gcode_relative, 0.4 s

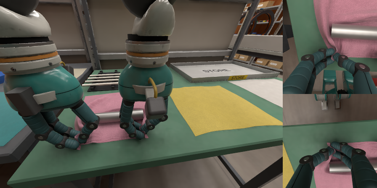R 347 -43 16, 0 0 -100, 2 100 0, 0, tips 0 1 143, 12 11 146, -12 13 145. L 344 103 15, -1 0 -100, -1 -100 0, 0, tips 0 15 143, 12 2 144, -12 4 144. Base. Head -9 31. Camera 197 -13 200, 84 -13 -52, -15 -99 0

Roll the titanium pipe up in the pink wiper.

T1 G91 G1 X0.1 Y1.8 Z-0.9
T2 G91 G1 X0.5 Y-2.0 Z0.0
